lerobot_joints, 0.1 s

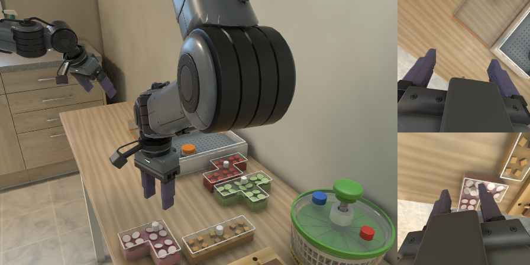R joints -38 40 -41 121 4 -68 60, 75 -182 105, 0 0 -100, -15 -99 0, 50. L joints -30 43 -35 133 27 -62 28, 288 220 225, 50 0 -87, 0 -100 0, 94. Torso joints 745. Base. Camera -393 -587 575, 76 48 -45, 54 -84 0
{"right_j1.pos": -38.0, "right_j2.pos": 39.7, "right_j3.pos": -41.5, "right_j4.pos": 120.8, "right_j5.pos": 3.8, "right_j6.pos": -68.0, "right_j7.pos": 59.8, "right_grip.pos": 54, "left_j1.pos": -29.8, "left_j2.pos": 43.0, "left_j3.pos": -34.8, "left_j4.pos": 132.9, "left_j5.pos": 27.0, "left_j6.pos": -62.3, "left_j7.pos": 27.9, "left_grip.pos": 100, "t1.pos": 744.8, "forward.pos": 0.0, "left.pos": 0.0, "turn_left.pos": 0.0}

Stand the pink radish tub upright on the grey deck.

{"right_j1.pos": -39.7, "right_j2.pos": 41.5, "right_j3.pos": -44.4, "right_j4.pos": 118.6, "right_j5.pos": 9.8, "right_j6.pos": -63.4, "right_j7.pos": 62.7, "right_grip.pos": 54, "left_j1.pos": -29.8, "left_j2.pos": 43.0, "left_j3.pos": -34.8, "left_j4.pos": 132.7, "left_j5.pos": 26.9, "left_j6.pos": -62.2, "left_j7.pos": 27.9, "left_grip.pos": 100, "t1.pos": 745.8, "forward.pos": 0.0, "left.pos": 0.0, "turn_left.pos": 0.0}
